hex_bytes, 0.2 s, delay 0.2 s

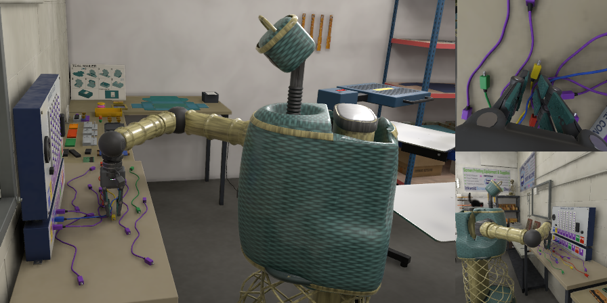R -355 667 1419, 0 100 -2, -96 0 -26, 21. Base. Camera 694, 2 30 95, 100 -5 0

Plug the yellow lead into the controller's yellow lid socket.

800800800800800800FDE800800800
